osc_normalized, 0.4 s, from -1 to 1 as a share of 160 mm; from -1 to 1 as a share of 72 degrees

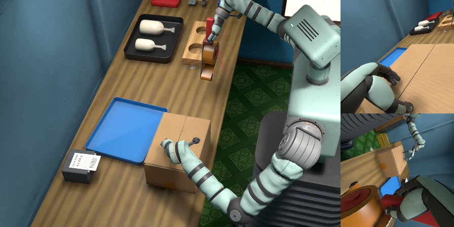R 450 -483 283, 46 1 -89, 2 100 2, 16, tips 16 24 105, 18 53 105, 4 52 105. L 473 71 159, -13 -35 -93, -89 46 -5, 50, tips 12 -8 104, 18 -70 106, 3 -70 105. Base. Camera 125 1133 1585, 21 -64 -73, -96 -26 -5

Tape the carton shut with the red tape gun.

[0.002, 0.000, 0.001, 0.000, 0.000, 0.000, 0.97, -0.007, 0.000, 0.000, 0.000, 0.000, 0.000, 0.000, 0.000, 0.000, -0.007, -0.040, 0.000, 0.000, 0.000, 0.000, -0.33, 0.000, 0.000, 0.000, 0.000, 0.000, 0.000, 0.000, 0.000, 0.000, 0.007, 0.039, 0.000]
